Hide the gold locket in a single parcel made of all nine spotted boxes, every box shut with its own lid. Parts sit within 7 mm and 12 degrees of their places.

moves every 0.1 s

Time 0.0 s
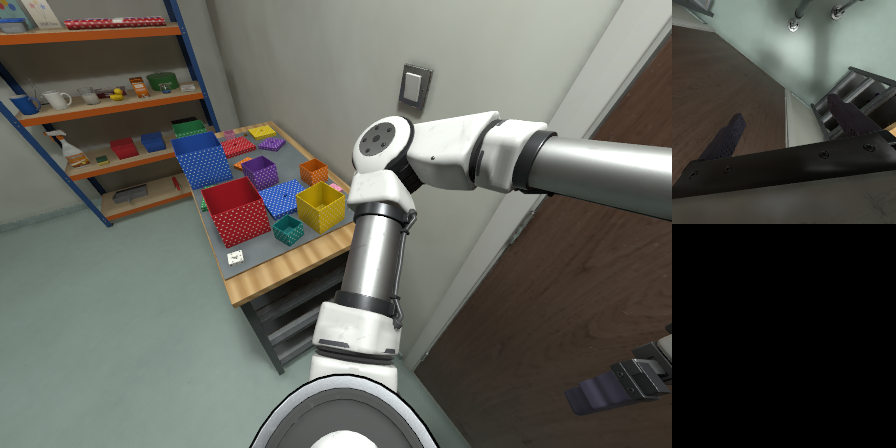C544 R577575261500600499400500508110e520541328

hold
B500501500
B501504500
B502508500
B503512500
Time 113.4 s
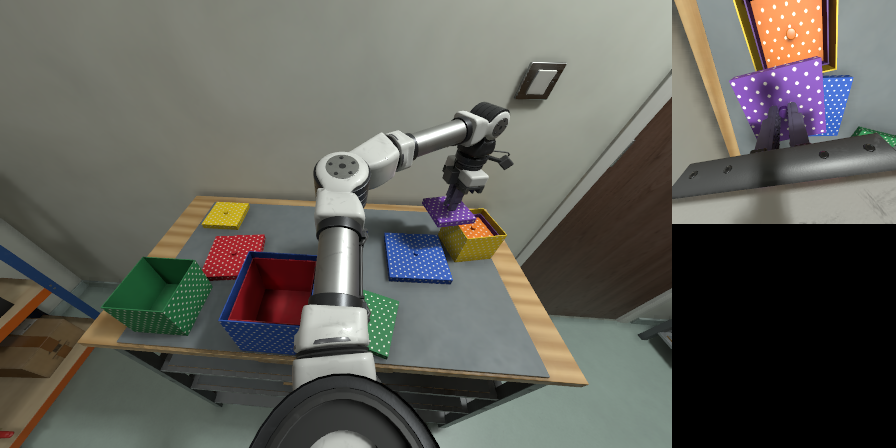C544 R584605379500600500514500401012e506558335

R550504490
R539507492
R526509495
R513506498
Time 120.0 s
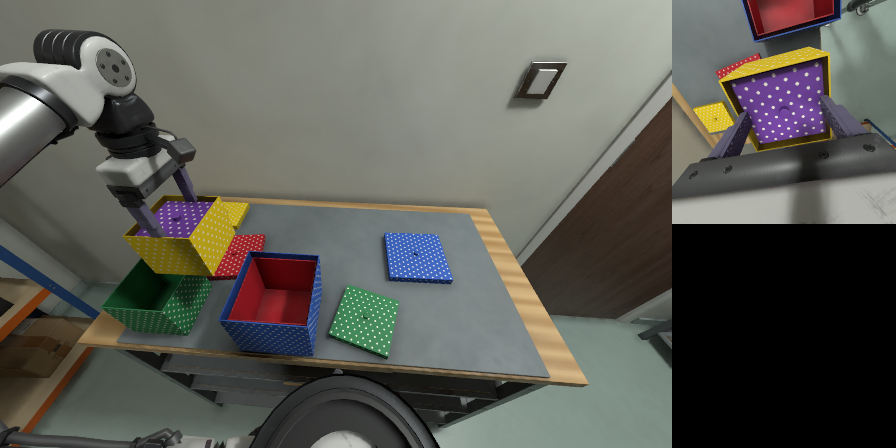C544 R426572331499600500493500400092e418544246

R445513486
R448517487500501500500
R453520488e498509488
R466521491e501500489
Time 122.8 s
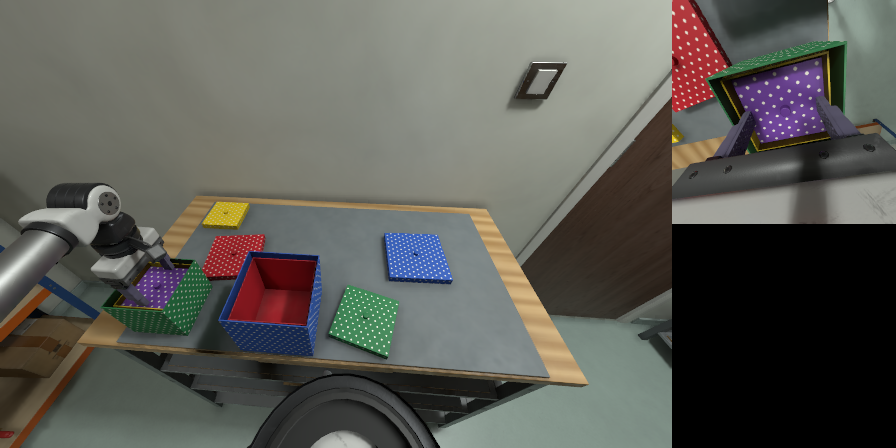C544 R400617325498600500492500400083e413564236

hold
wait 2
R500486500500500500460
R502473503500500500460
R513472517500500500460
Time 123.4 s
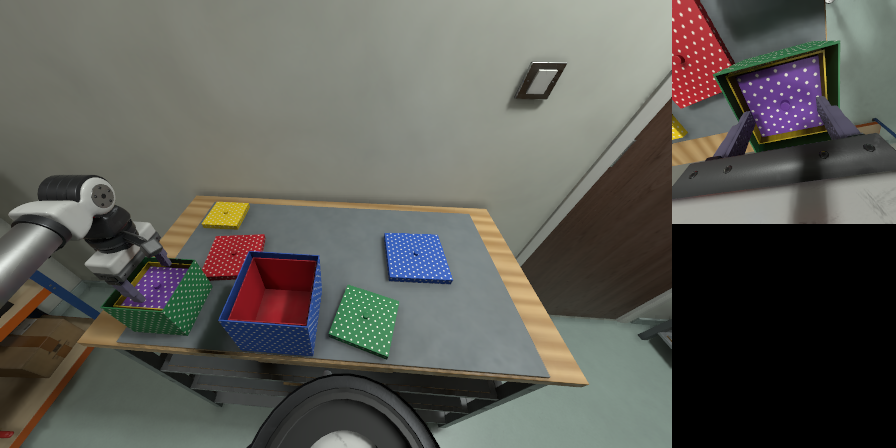C544 R400612325498600500492500400082e414561236

R526481532
R534490543500500500461
R535494545
R536497545
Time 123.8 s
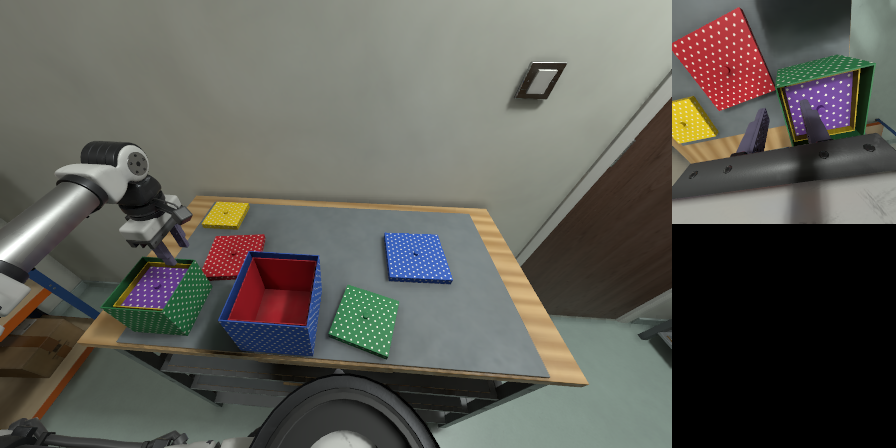C544 R412606341498600500492500400043e414557251

R536497544500500499500
R535498544
R533498543
R529498536
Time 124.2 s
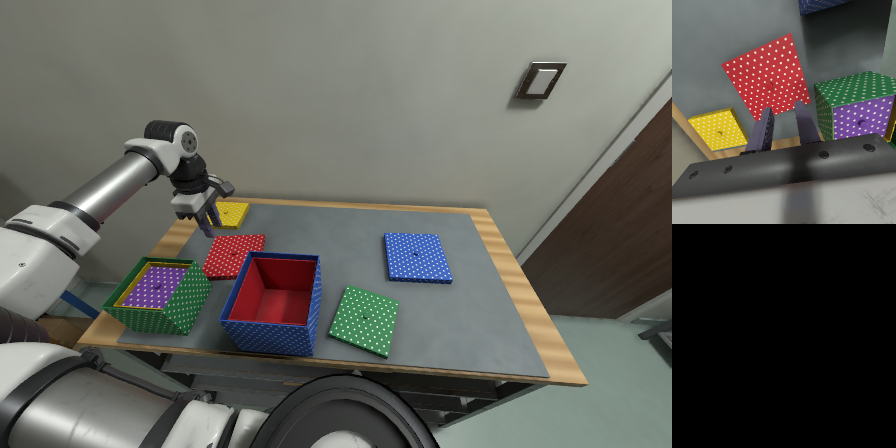C544 R426605359499600500492500400029e417556270

R523498528
R513499516
hold
R500500500500500500500
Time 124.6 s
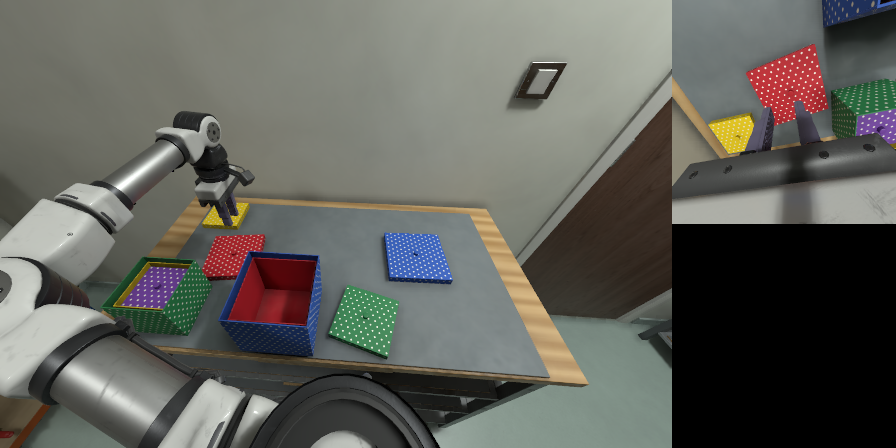C544 R433605366499600500492500400029e420556278

hold
hold
B500503500
B500508500
R499500500 B500514500
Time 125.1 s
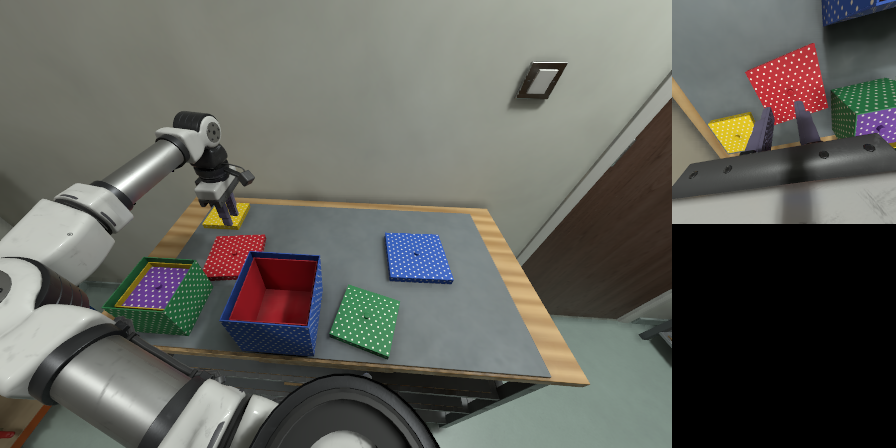C544 R432604366499600500492500400029e419556278

B500521500
B499526500
B499531500
B499535500
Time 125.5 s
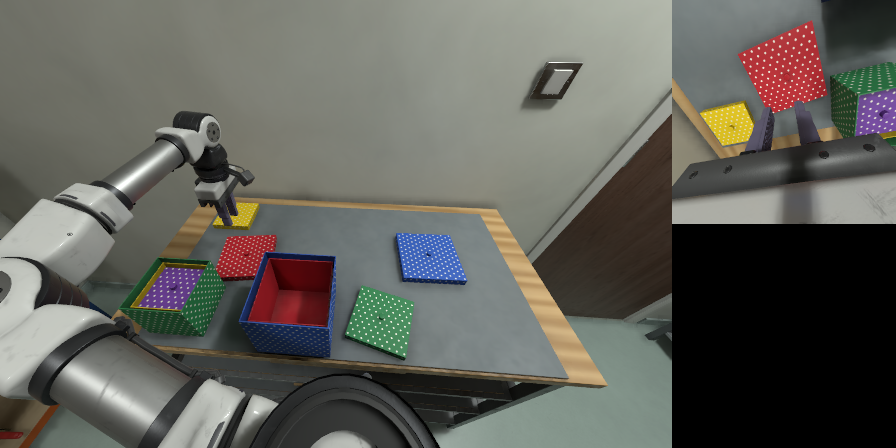C544 R432604366499600500492500400029e420556278

B500539500
B500542500
B499543500
B499544500
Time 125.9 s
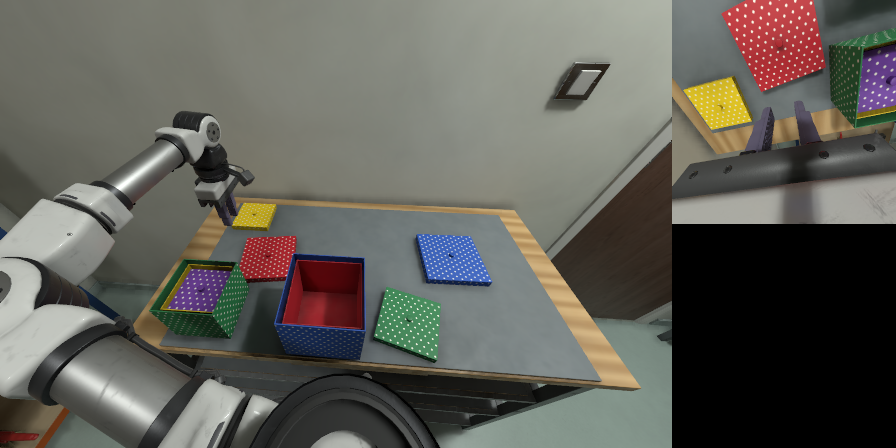C544 R432604366499600500492500400029e420556278

B499544500
B499543500
B499541500
B499539500
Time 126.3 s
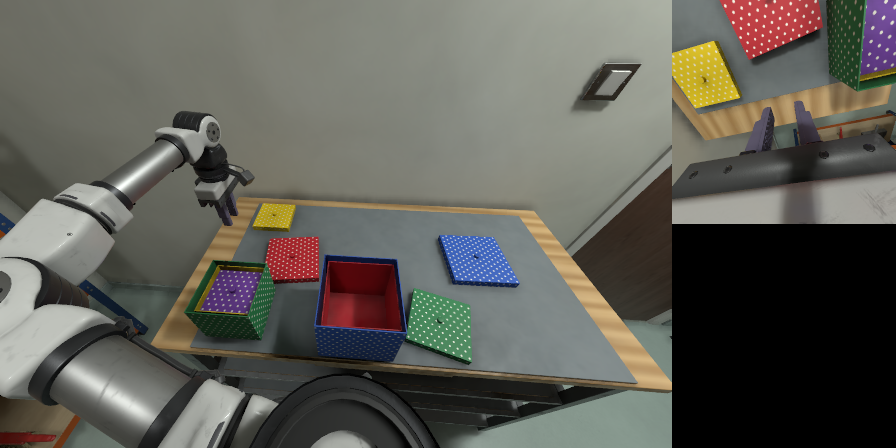C544 R433604366499600500492500400029e420556278

B500536500
B500532500
B500526500
B499521500
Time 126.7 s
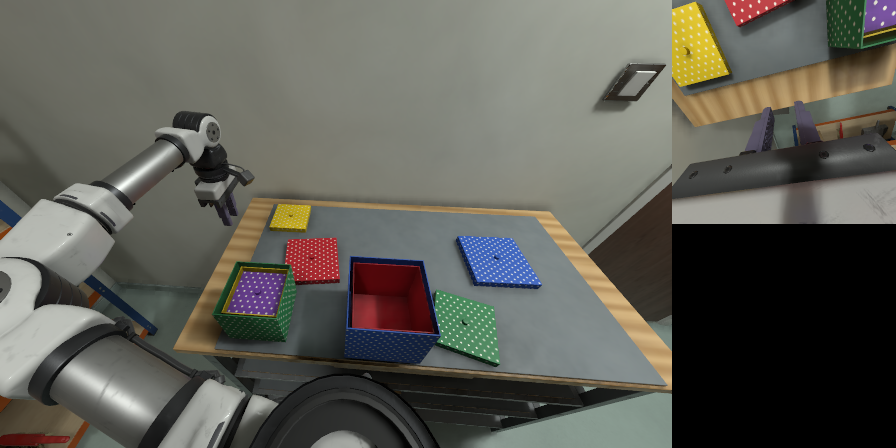C544 R433605366499600500492500400029e420556278

B499515500
B500509500
hold
hold
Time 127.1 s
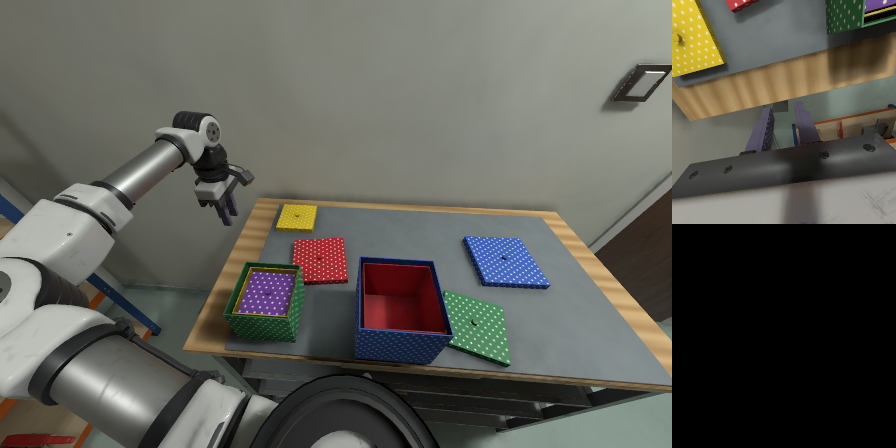C544 R433604366499600500492500400029e420556278

hold
hold
hold
hold
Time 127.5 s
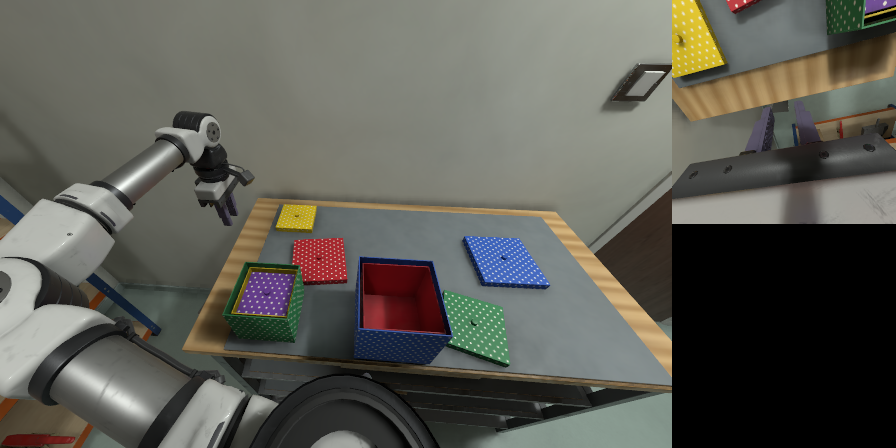C544 R432604366499600500492500400029e420556278

R508506510
R517513521
R527520531
R531523536
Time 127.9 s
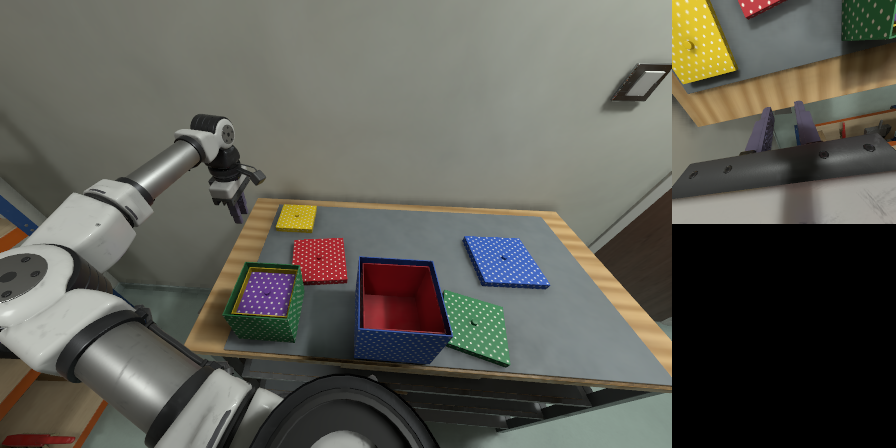C544 R438609374499600500492500400029e423558285

R533525539
R533525540
R534525540
R534525540
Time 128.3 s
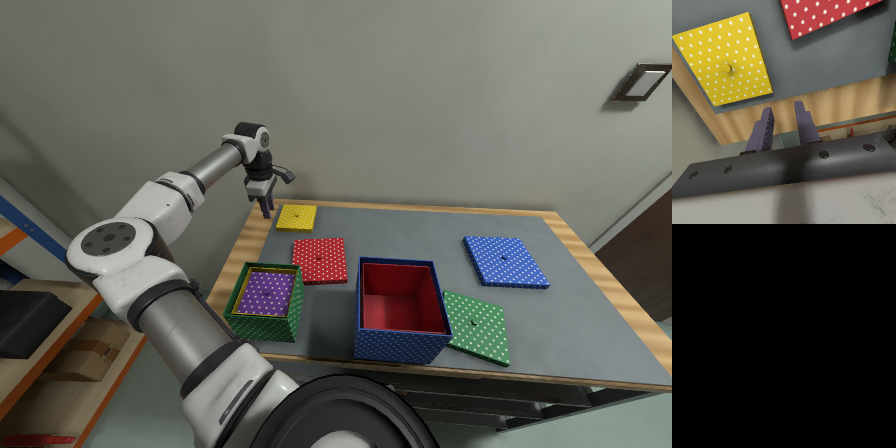C544 R452619390499600500492499400029e432564303

R532524539
R529523535500500499500
R524518528
R517513520
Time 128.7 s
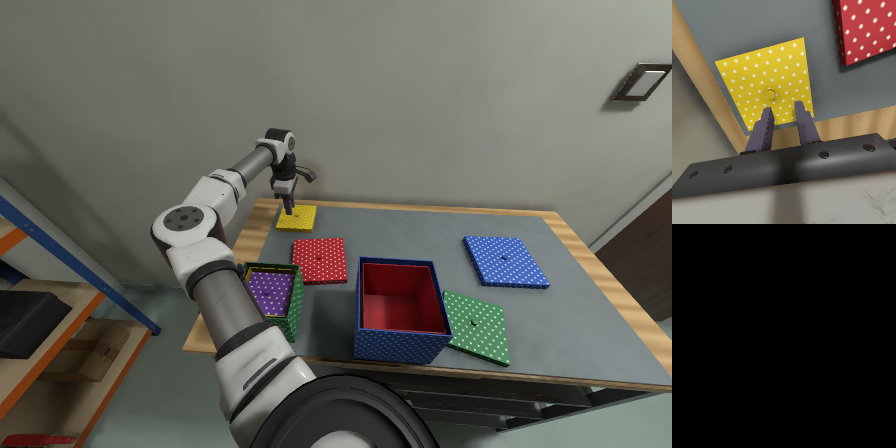C544 R464628404500600499493499400029e445570317

R508506511
hold
R500500500
hold
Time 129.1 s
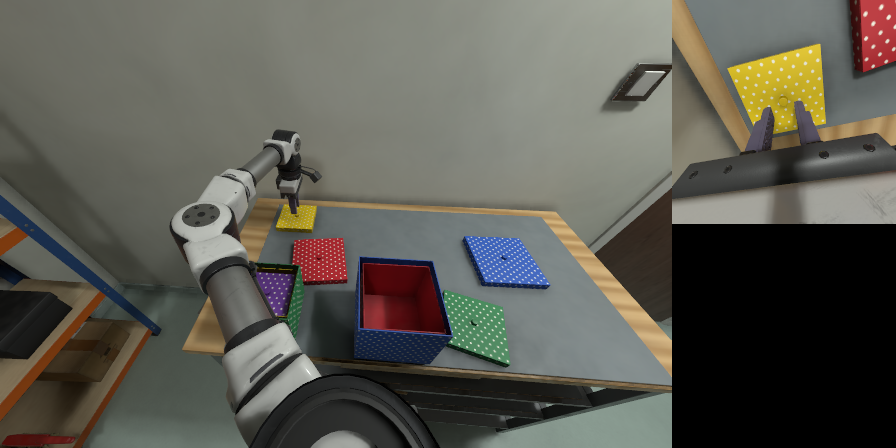C544 R466630407500600500493500400029e448571319

R500501500
R501505500
R502510500
R503515500
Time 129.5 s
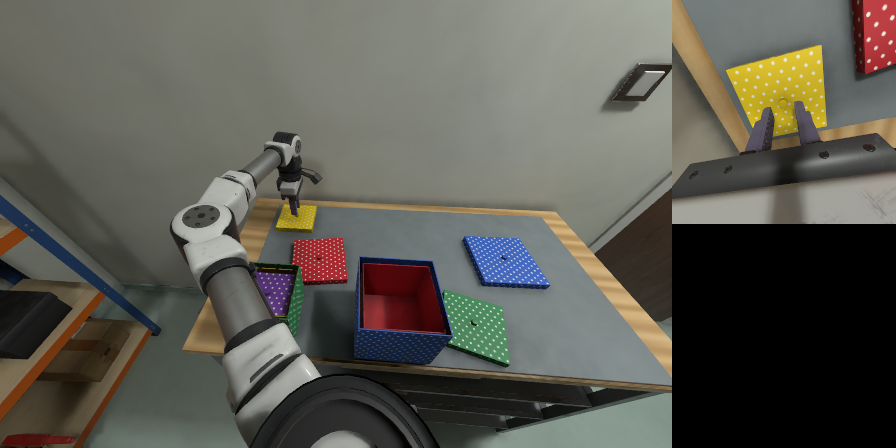C544 R467632407500600500493500400029e448572319

R502516501500500500472
R500512500
R499506500
hold
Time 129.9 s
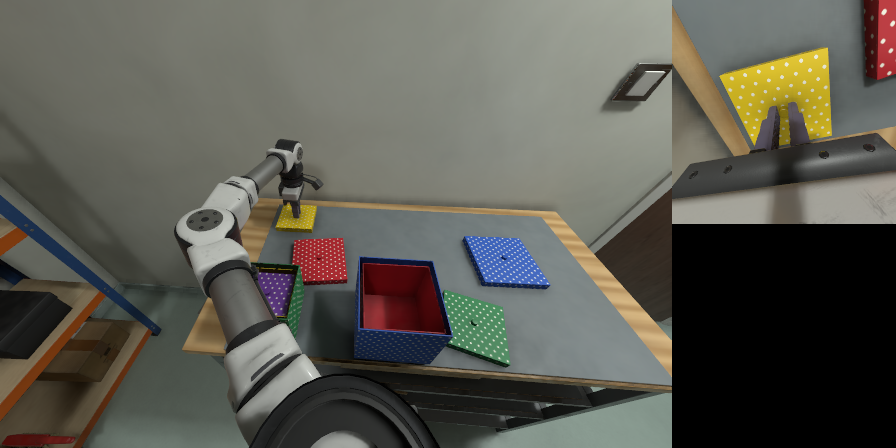C544 R467636407500600500493500400013e448574319

hold
hold
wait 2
R500487498
R499473494
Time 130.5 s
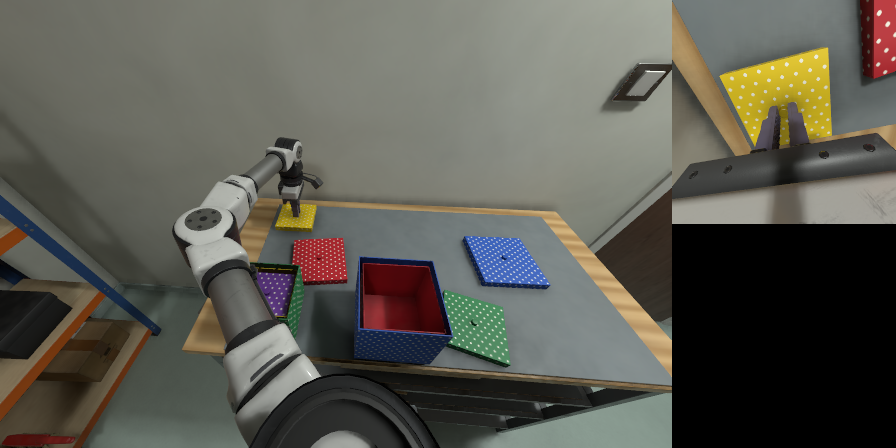C544 R467633407500600500493500400012e448573319

R499462482
R498461470
R497464460500500500500
R497467455
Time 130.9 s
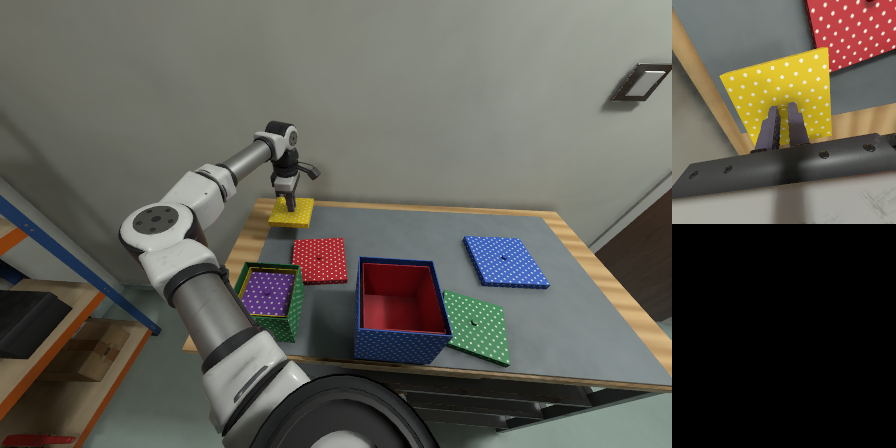C544 R466618394500600500493500400012e439564310

R496469453500499500500
R496470452
R496472451
R497474450
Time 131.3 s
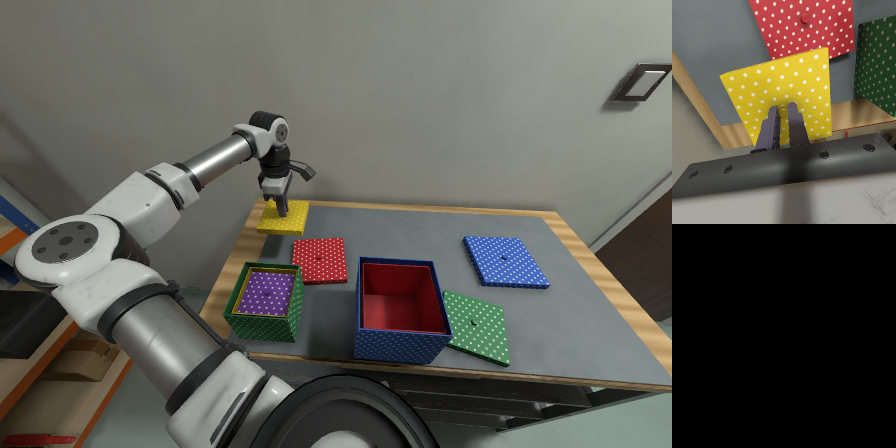C544 R465607374499600501493501400012e428556294

R496478448
R496483446
R496489445
R497493444
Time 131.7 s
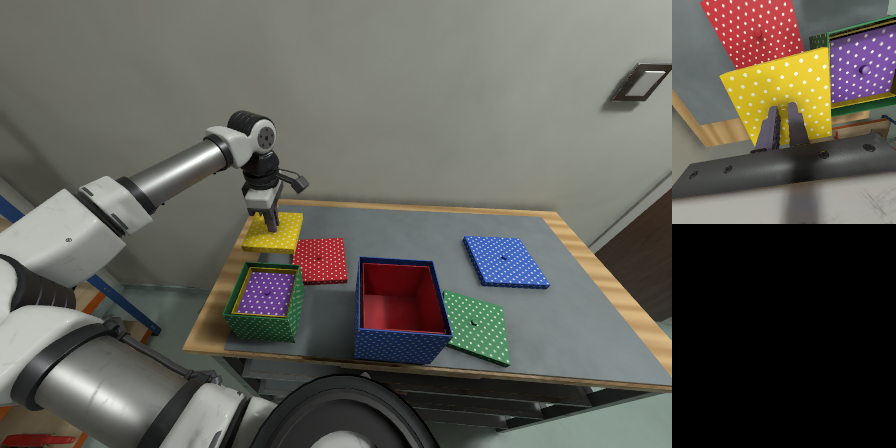C544 R463601352499600500493500400012e420552276

R497497444500500499500
R496499444
R496501446
R497503451
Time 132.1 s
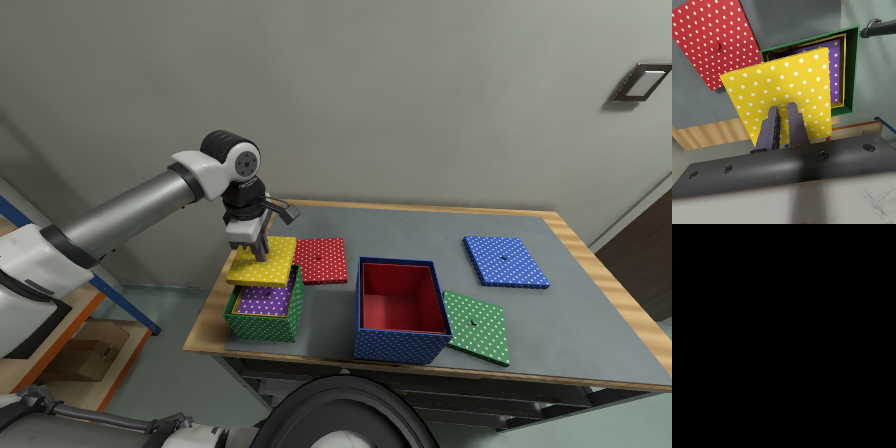C544 R462601330500600501493501400012e416552255

R498507462
R499509475
R499506488
R500502496
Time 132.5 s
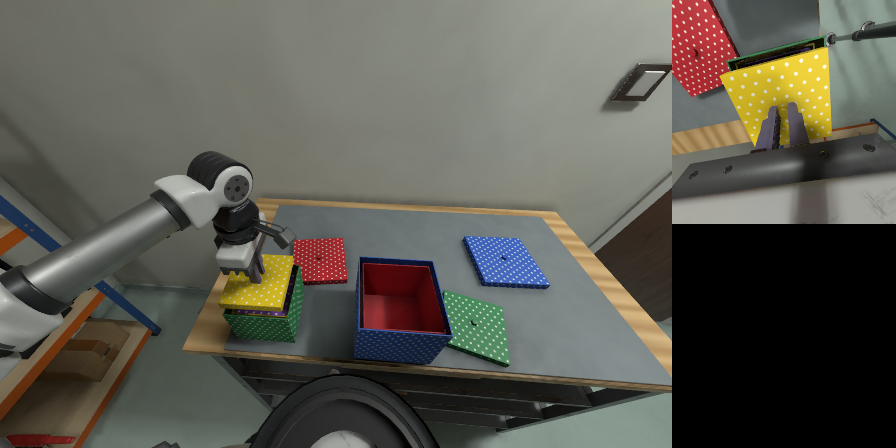C544 R461604321500600500493500400012e415555244

R500500499
hold
R500501500
R504502499
R508505499
